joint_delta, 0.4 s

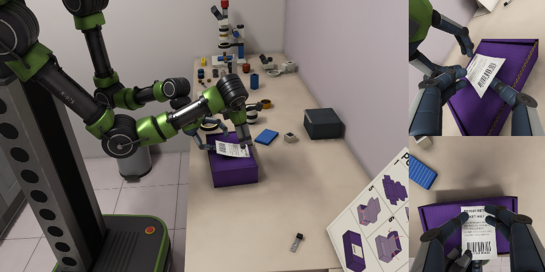R joints -16 25 87 38 -95 100, 620 -3 872, 21 3 -98, 19 -98 1, 28, tips 0 -23 145, 12 22 147, -12 22 147. L joints -24 -5 116 19 -82 40, 538 4 870, 83 -19 -52, -53 -52 -66, 36, tips 0 27 145, 12 -25 146, -12 -26 147. Torso joints 582. Base. Camera 627 -927 1482, -13 84 -53, 99 10 -8

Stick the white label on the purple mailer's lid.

R501491473492525477501t500500501i500500500m500500500 L500500500500500500499t500500501i500500500m500501500 B500500500
